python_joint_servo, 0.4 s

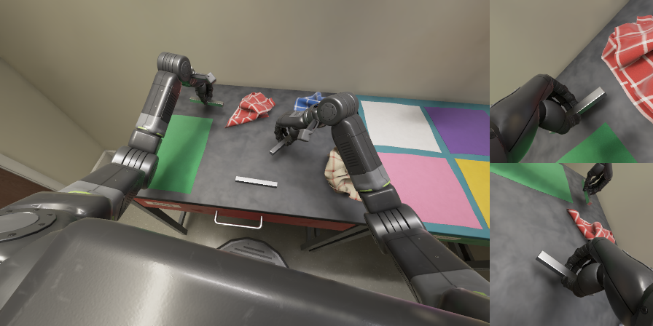R joints 40 14 -36 94 48 -83 -18, 486 -19 903, -1 -1 -100, 48 87 -1, 11, tips 16 32 124, 21 58 125, 5 58 125, -13 57 121, -27 54 109. L joints 42 23 -11 77 27 -76 0, 617 310 907, 1 1 -100, -100 9 -1, 11, tips 16 -32 124, 21 -58 125, 4 -57 125, -13 -56 122, -27 -54 109. Torso joints 333. Base. Head 14 58. Camera 68 18 1409, 50 12 -86, 24 -97 0
right.servo_j([0.702, 0.237, -0.620, 1.637, 0.832, -1.442, -0.315])
right.gripper.move(0.011)
right.move_thumb(0.016, 0.032, 0.124)
right.move_index(0.021, 0.058, 0.125)
right.move_middle(0.005, 0.058, 0.125)
right.move_ring(-0.013, 0.057, 0.121)
right.move_little(-0.027, 0.054, 0.109)
left.servo_j([0.728, 0.408, -0.201, 1.337, 0.472, -1.332, -0.001])
left.gripper.move(0.011)
left.move_thumb(0.016, -0.032, 0.124)
left.move_index(0.021, -0.058, 0.125)
left.move_middle(0.004, -0.057, 0.125)
left.move_ring(-0.013, -0.056, 0.122)
left.move_little(-0.027, -0.054, 0.109)
torso.move(0.333)
base.move(0.000, 0.000, 0.000)
head.move(0.238, 1.009)

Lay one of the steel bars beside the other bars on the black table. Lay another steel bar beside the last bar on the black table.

right.servo_j([0.615, 0.210, -0.673, 1.827, 0.576, -1.489, 0.052])
right.gripper.move(0.000)
right.move_thumb(0.015, 0.051, 0.117)
right.move_index(0.020, 0.047, 0.121)
right.move_middle(0.004, 0.051, 0.122)
right.move_ring(-0.012, 0.055, 0.121)
right.move_little(-0.027, 0.055, 0.109)
left.servo_j([0.625, 0.429, -0.180, 1.527, 0.451, -1.413, 0.091])
left.gripper.move(0.000)
left.move_thumb(0.016, -0.051, 0.118)
left.move_index(0.020, -0.048, 0.122)
left.move_middle(0.004, -0.052, 0.123)
left.move_ring(-0.012, -0.054, 0.121)
